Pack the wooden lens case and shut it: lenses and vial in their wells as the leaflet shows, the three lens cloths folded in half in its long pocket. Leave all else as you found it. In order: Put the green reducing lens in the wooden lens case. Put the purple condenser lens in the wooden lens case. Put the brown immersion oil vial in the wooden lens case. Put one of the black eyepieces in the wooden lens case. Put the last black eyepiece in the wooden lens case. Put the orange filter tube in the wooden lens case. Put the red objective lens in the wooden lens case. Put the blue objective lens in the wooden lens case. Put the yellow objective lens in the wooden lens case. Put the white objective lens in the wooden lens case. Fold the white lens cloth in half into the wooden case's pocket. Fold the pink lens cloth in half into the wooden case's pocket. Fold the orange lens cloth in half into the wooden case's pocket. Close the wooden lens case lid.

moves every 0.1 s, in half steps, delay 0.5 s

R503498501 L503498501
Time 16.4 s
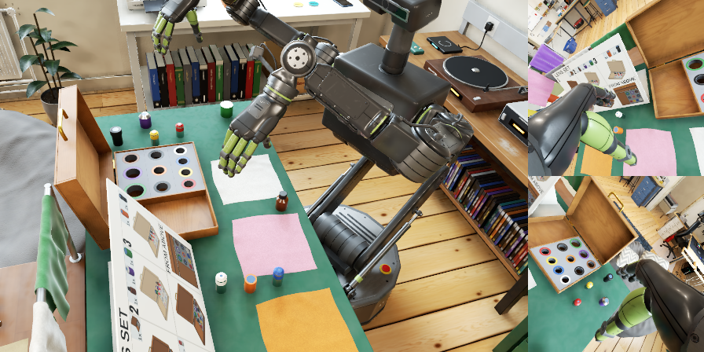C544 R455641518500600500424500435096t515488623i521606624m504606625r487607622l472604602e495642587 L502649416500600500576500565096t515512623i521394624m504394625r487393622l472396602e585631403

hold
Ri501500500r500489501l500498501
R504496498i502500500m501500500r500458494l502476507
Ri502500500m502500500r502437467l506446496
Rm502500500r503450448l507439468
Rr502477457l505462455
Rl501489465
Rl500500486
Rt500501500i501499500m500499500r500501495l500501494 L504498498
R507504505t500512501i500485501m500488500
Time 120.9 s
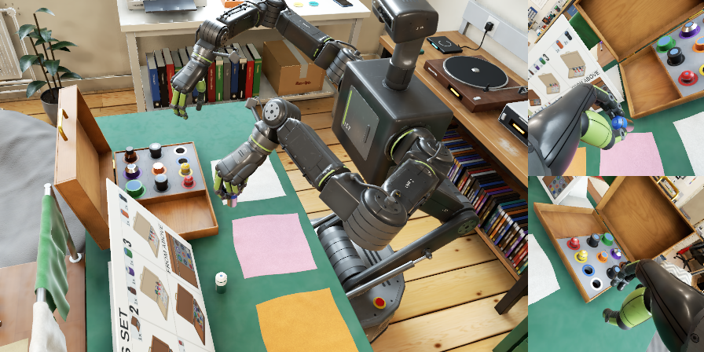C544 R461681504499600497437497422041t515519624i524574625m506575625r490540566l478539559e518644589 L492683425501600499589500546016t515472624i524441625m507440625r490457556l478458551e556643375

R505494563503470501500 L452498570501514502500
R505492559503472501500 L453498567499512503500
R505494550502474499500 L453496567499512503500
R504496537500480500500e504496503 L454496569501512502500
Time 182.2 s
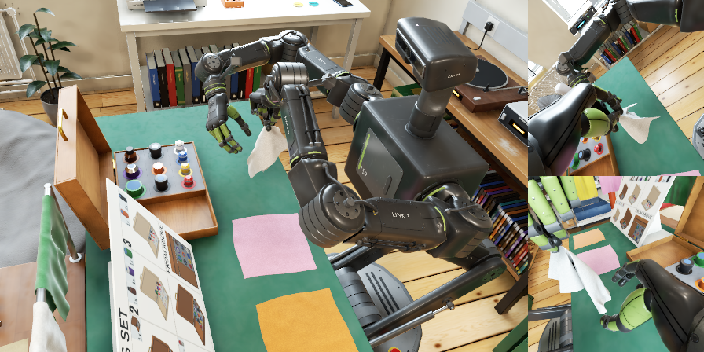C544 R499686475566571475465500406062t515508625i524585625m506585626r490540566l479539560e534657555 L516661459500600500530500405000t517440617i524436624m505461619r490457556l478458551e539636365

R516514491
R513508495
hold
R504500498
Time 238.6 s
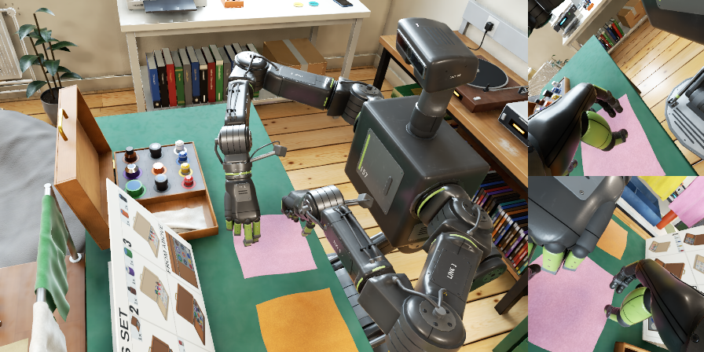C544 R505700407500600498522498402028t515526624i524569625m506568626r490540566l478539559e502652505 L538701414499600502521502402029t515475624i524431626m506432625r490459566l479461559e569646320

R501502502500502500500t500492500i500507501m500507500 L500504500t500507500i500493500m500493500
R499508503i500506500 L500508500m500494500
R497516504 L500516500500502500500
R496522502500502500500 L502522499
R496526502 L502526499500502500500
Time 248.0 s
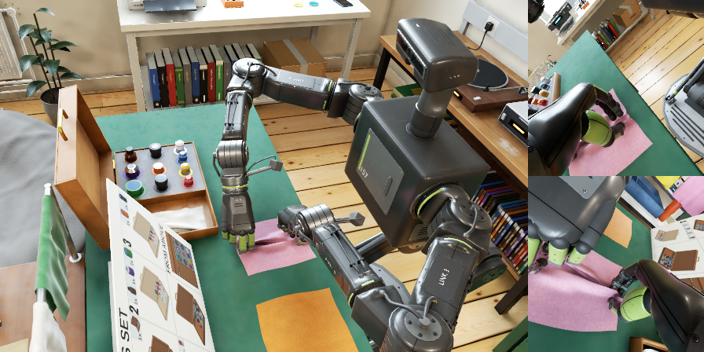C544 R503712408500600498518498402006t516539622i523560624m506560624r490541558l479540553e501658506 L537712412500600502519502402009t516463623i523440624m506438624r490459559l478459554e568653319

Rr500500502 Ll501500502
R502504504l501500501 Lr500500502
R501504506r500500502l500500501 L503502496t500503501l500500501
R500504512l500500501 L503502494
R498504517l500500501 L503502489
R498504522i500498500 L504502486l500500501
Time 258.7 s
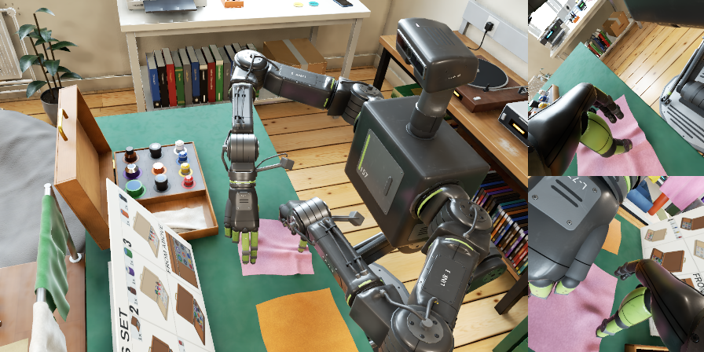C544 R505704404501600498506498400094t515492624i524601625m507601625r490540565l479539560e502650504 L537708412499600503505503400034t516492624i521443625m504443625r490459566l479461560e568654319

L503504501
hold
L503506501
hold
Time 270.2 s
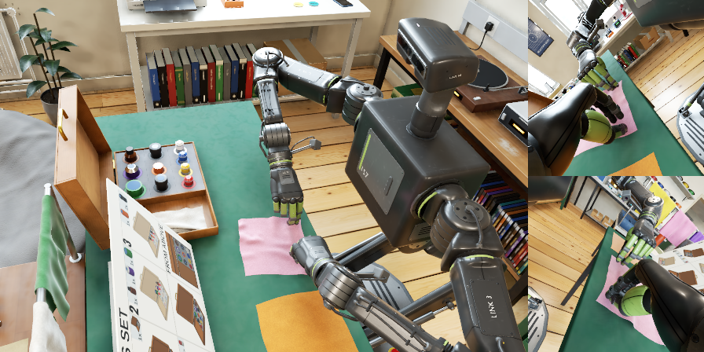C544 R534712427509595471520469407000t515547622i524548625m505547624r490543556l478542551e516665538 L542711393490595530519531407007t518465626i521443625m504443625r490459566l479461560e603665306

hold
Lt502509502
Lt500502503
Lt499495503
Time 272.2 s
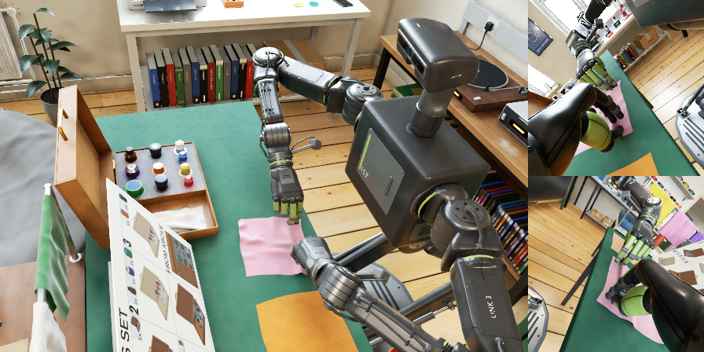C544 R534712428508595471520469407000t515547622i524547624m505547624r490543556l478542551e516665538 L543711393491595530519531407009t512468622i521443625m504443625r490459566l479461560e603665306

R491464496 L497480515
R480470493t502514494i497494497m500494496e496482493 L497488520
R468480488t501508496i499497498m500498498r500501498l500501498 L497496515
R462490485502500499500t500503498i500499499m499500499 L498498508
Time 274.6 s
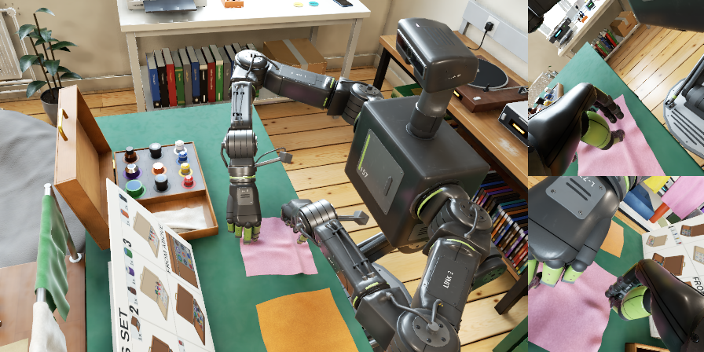C544 R506703405501600496511496401000t515543622i525550626m504550626r490542560l478541555e502651506 L538707413499600505511505401015t510473625i521443625m504443625r490459566l479461560e569652319

Ri500499500m501499499
hold
R503498501
R505498502
hold
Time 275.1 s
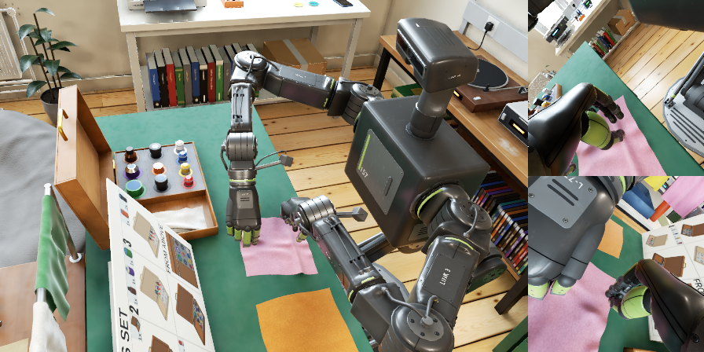C544 R506703404501600496511496401000t515543622i525550626m505550626r490542560l478541555e502651504 L538707414499600504511504401015t510473625i521443625m504443625r490459566l479461560e568652319

hold
R499498507 L502498495t502498500i501500500m501500500
R498498517e504494516 L501498486t505491500i503504500m502504500
R498498529i499498499 L500496475i502504500
R497498536 L500496468t503492500i501504500m501504500
R494500540 L500496463t501494500i500504500m500504500e532502483
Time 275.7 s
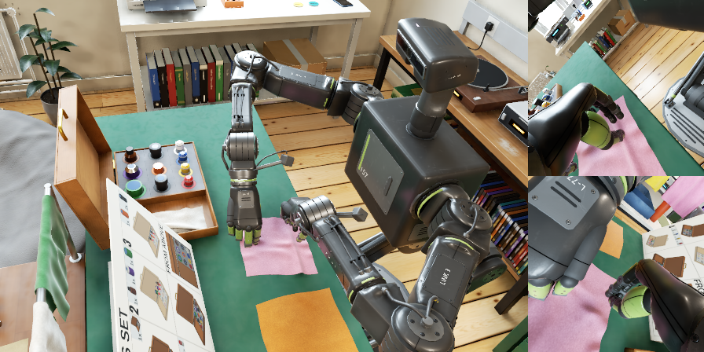C544 R507703404501600496511496401000t515543622i525550626m505550626r490542560l478541555e502651505 L538707414499600504511504401015t510473625i521443625m504443625r490459566l479461560e568652319

R494500542 L497498461t501494500
R495498544501500502500 L491498459t501494500i500502500
R495498544 L487498464499500498500t501494498i499503499m500502499
R495500544 L476498470t501485494i498507497m499507496r500500498l500499498
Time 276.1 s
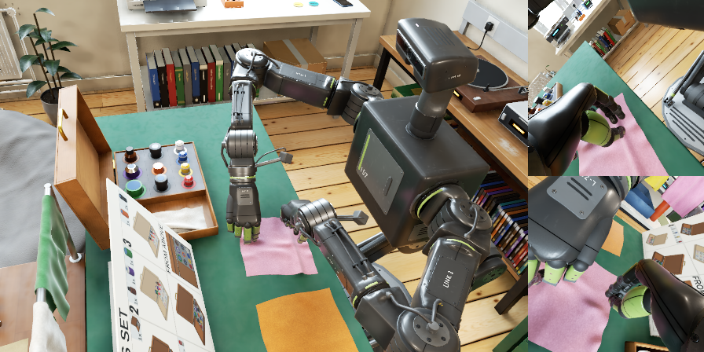C544 R506703408501600496511496401000t515543622i525550625m505550626r490542560l478541555e503651510 L538706410498600504511505401004t514465625i524447625m506447625r490459566l479461560e572653316

R495502541 L469498476t502485494i498508497r500500497l501500497
R501508534 L465498483t501492497i499504498m500504498l501499497
R503512526 L463500486t501498499i499501499m501501500r500500497l501499497
R504512516 L462500489r500500497l500500498
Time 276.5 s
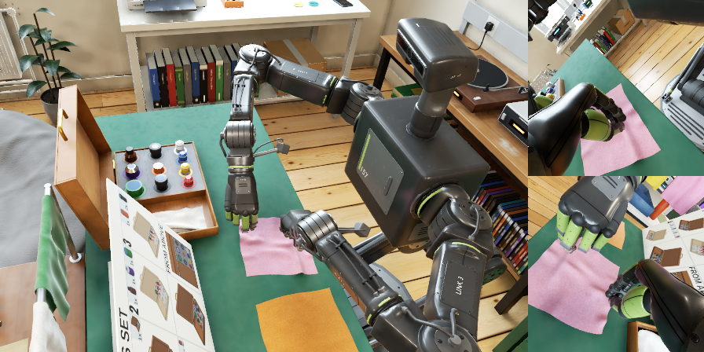C544 R505703417501600496511496401000t515543622i525550625m505550626r490542560l478541555e506652519 L536706401498600504511505401000t515460625i524449626m506449625r490459566l479461560e579655313

R504510507 L462500489l500500498e481496511
R504506503 L462500489t500496499i500502500r500499498
L462500489r500499499
L462500489r500499500
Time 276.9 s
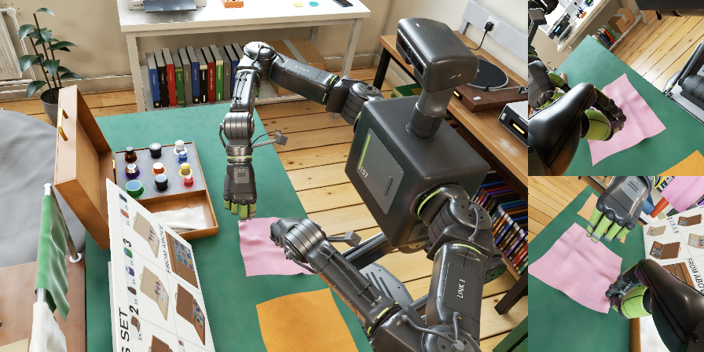C544 R504705425501600496511496401000t515543622i525550625m505550626r490542560l478541555e508654525 L530706396499600504511504401000t515458624i524450625m506450625r490459563l479460557e577656313

L463500491
L467500491
L473500492
L482498496
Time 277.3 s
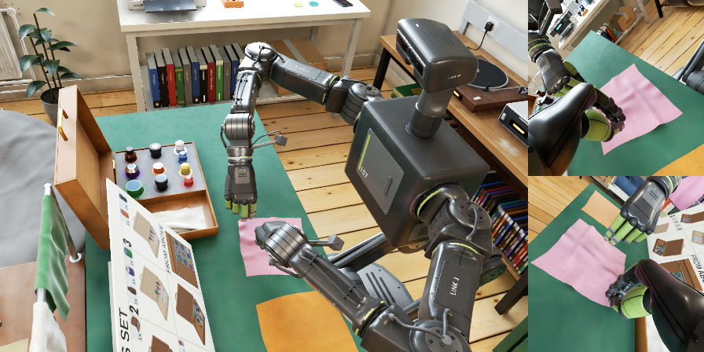C544 R504707427501600497511496401000t515543622i525550625m505550626r490542560l478541555e509655526 L521707394499600504511504401000t515459624i524449625m507450625r490459560l479460554e573656316

L489500497
R503504501e500496500 L495508498
R501512502e500498500 L500516500
R500514500 L503518501
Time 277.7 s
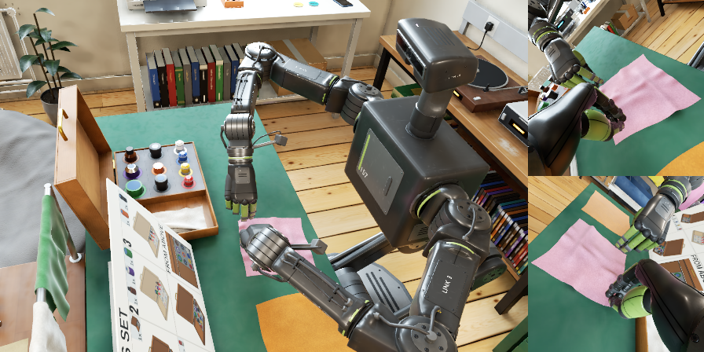C544 R504707427501600497511497401000t515543622i525550625m505550626r490542560l478541555e509655526 L513707391499600504511504401000t515459624i524450626m507450625r490458560l479460554e569658318

R502514499 L503514501
R503510501 L500510500
R503508501t500501500i499496499m500497499 L500508500
R501506502t501512496i497491497m499492496r500500501 L503506501
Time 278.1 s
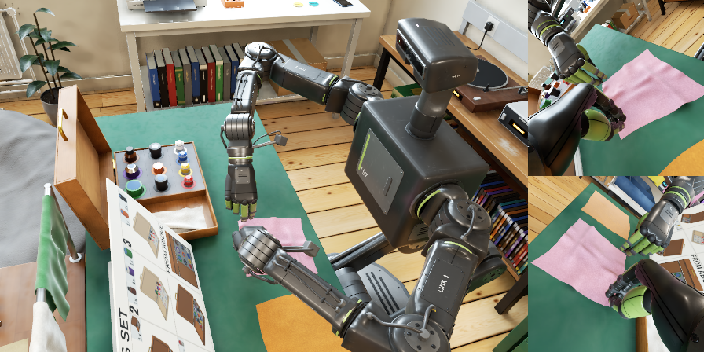C544 R504708427501600497511497401000t515543622i525550625m505550626r490542560l478541555e509655526 L511708391499600504511504401000t515459624i524450626m507450625r490458560l479460554e568658318

R500504500t503523490i495485494m499487493r500500499l501500499 L503502501t501491497i498506498m499505498r500500501l500500501
Rt504528486i493484492m499484490r500501498l500500498 Lt502479492i497511496m499510495
R501502502i496483492m499485491l500501498 L501504502t504469484i495516492m498515491r500500499l500499499
Rr500501497l500501498 Lt504469484r500500497l501499498
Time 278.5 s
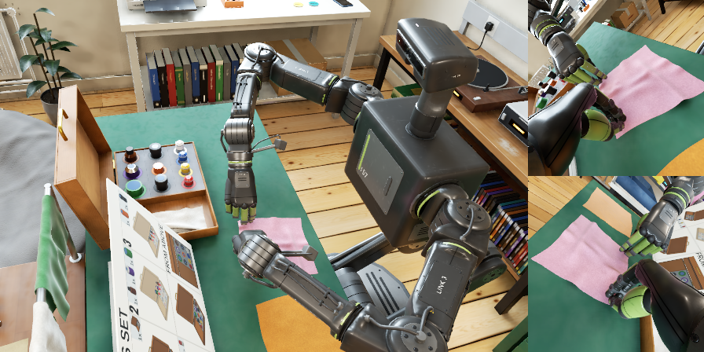C544 R504711427501600497511497401000t515543622i525550625m505550626r490542560l478541555e509656526 L511712391499600504511504401000t515459624i524450626m507450625r490458560l479460554e568660318

Ri495483492l500501498 Lt504469484i495515493m497514492
Lm498514492r500499497l500499498
hold
Ll500499498
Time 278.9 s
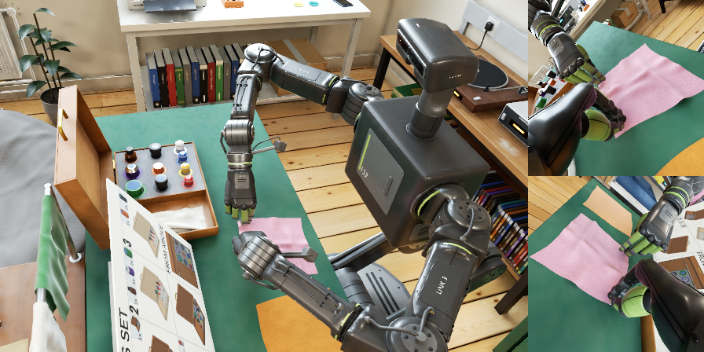C544 R504711426500600496511496401000t515546622i522550625m507549625r490542559l478541553e509656526 L511712391499600504511504401000t515458624i524452625m507451625r490459561l478460555e568660318

L501502502i496516492r499499499
Rr499501499
hold
hold
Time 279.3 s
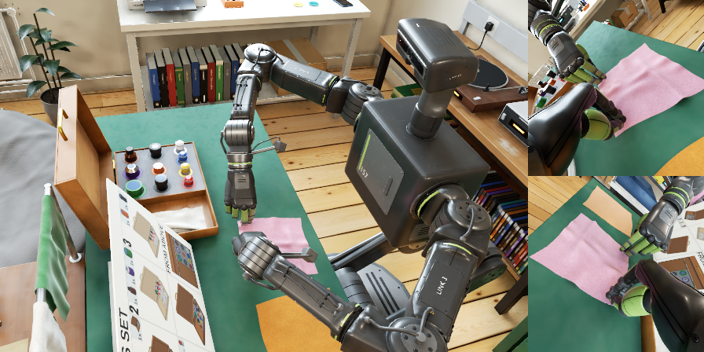C544 R504711426500600496511496401000t515546622i523548625m506548625r490543556l478542551e509656526 L511712391499600504511504401000t515456624i522452625m506453624r490458557l478458552e568660318

Li495515493
hold
hold
hold
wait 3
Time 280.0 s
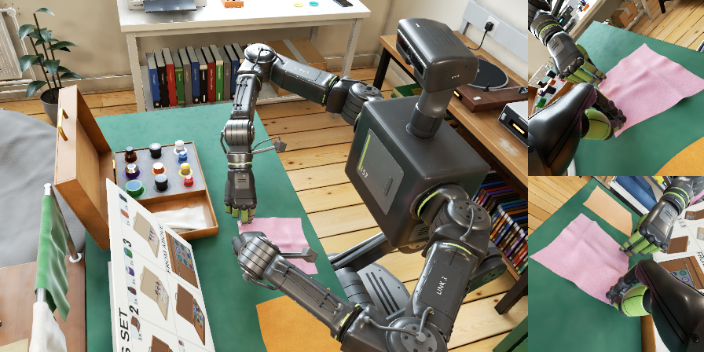C544 R504711426500600496511496401000t515546622i523548625m506548625r489543556l478542551e509656526 L511712391499600504511504401000t515455623i524453625m506453624r490457556l478458551e568660318

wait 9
R503502505 L503502501
R503504505 L502504499
R502504508 L503504496
R502504508 L502504495
R501504511 L503504494
R501504511 L504504491e505494497
R501504511 L503504489
R501504511 L503504489
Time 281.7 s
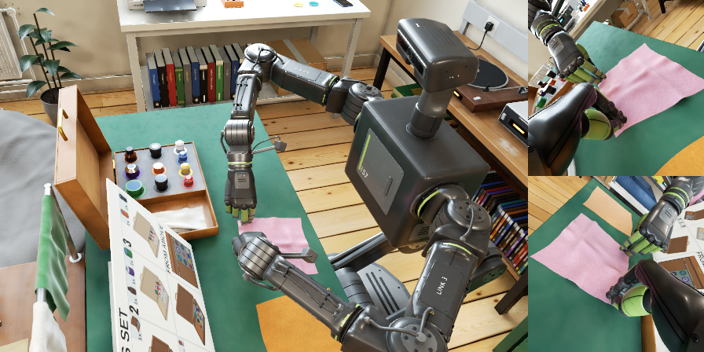C544 R504711427500600496511496401000t515546622i523548625m506549625r489543556l478542551e509656526 L511712390499600504511504401000t515455623i524454624m506453625r490457556l478458551e569660318

hold
L502504495
L502504495
hold
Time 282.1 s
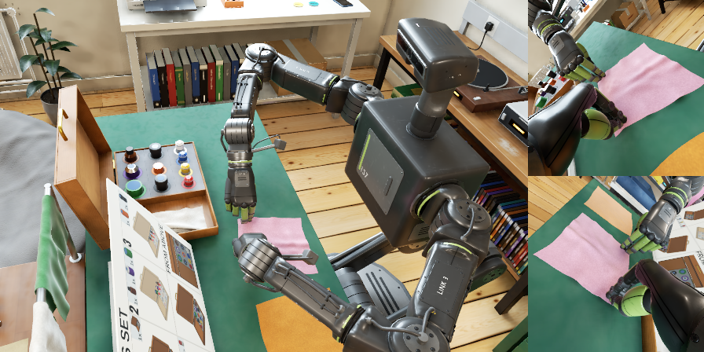C544 R504711428500600496511496401000t515547622i523548625m506549625r489543556l478542551e509657528 L511712389499600504510504401000t515455623i524454624m506453625r490457556l478458551e569660318

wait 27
R502496504t504524487i496485493m498487491 L502496495t504473486i495512494
R502488504t503513494i498494497m499495495r500499502l501499502 L503488496t502485493i497504498m500504496r500501502l500501502
R503474496t501494500i501508500m500508499r500499504l501497504 L504476500t501505499i500493500m501490501r500502507l501501503
R502466492t500483502i501513500m500511499r501498509l500499505 L514468504t500516501i502486500m500483502r500502508l501502507
R503476494i501512500m500512501r500498507l500499504 L525474509m500486501l501502506
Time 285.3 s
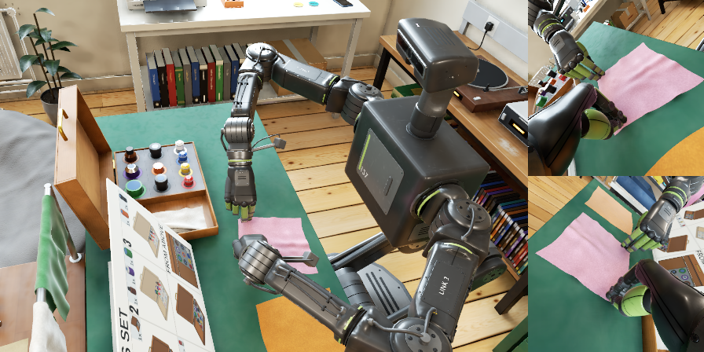C544 R504711429500600496511496401000t515547622i523548625m506549625r489543556l478542551e510657528 L511712389499600504510504401000t515454623i524454624m506453625r490457556l478458551e570660317

R503490494i500509500m500509501r500499505 L536484515i500490500r500501503
R504496482t500495501m500505501l500500502 L539492517r500500502l500500502
R505496468r500500501l501500502 L541496516
R504498475 L542498513r500500501l500500501e519494489
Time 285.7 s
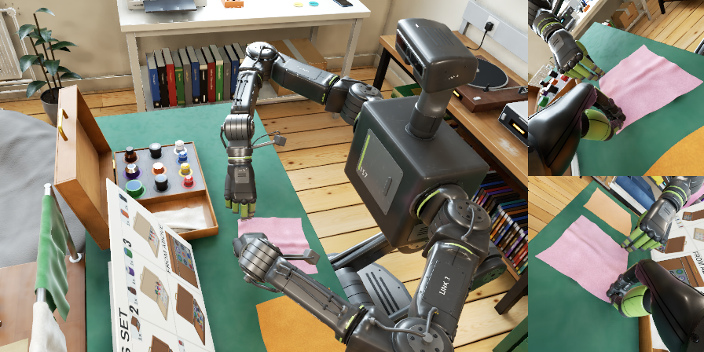C544 R504707428501600497511496401000t515542622i524555625m506555624r490542560l478540555e510655528 L512708388499600504511504401000t515459623i524445625m507444625r490459562l479460555e571658317

L542498513e517490493
Rl500500501e501498502 L541498516
L542500518
R502496499 L541496516
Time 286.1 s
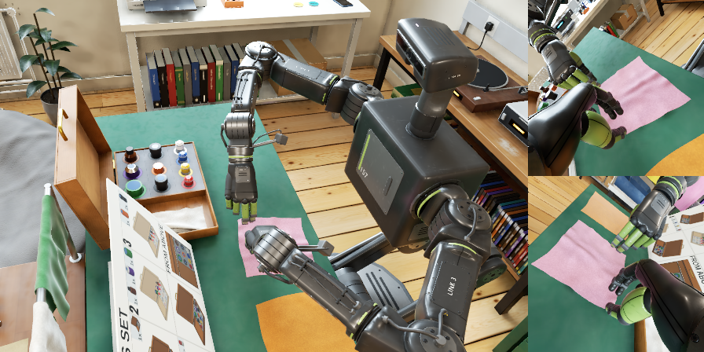C544 R504706424501600497511497401020t515529624i524564625m506564625r490541565l478540558e508654524 L520706392499600504511504401020t515470624i524436625m506436625r490459566l479461559e574657315

R503500496 L541498516
R504498482 L537498521
R506498465 L533498527
R507500455 L523500533
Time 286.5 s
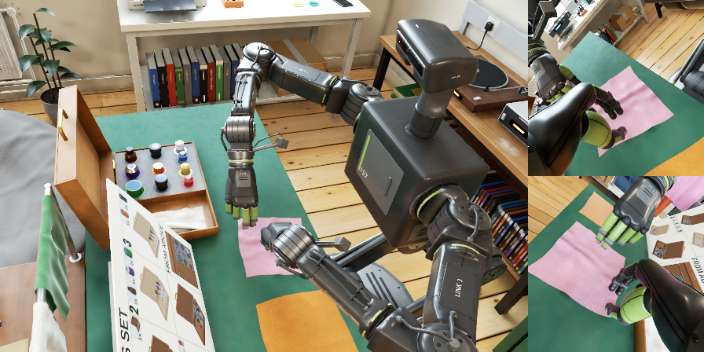C544 R505706423501600497511496401020t515529625i524564625m506564625r490541566l478539559e507654523 L528706395499600504511504401020t515470624i524436625m506436625r490460566l479461560e578655313

R507500455 L514502538
R508500457e486490455 L507502542
R506498458 L505500543
R505498463 L505500538
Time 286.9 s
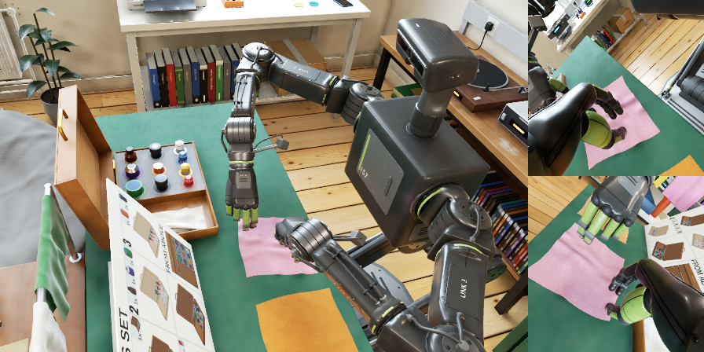C544 R505706419501600497511497401020t515529625i524564625m506564625r490541566l478539559e506653519 L536706399499600504511504401020t515470624i524436625m506436625r490460566l479461560e580655313

R504500470 L504500532
R505500479 L501500522
R504498486 L502500515
hold
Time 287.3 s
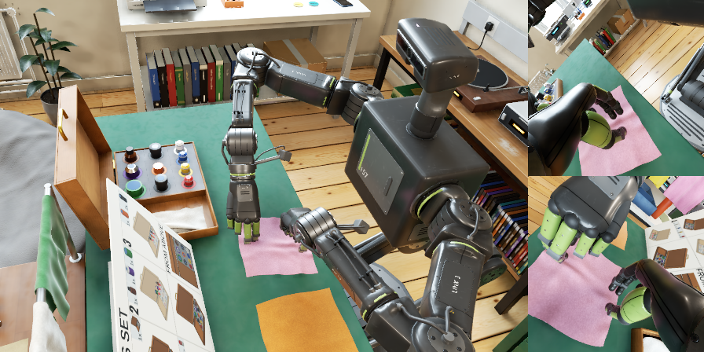C544 R506706410501600497511497401020t515529625i524564625m506564625r490541566l478539559e503652510 L538707408499600504511504401020t515470624i524436625m506436625r490460566l479461560e573653316

hold
hold
Rt498484500i497494500m498493500
Rt497477500
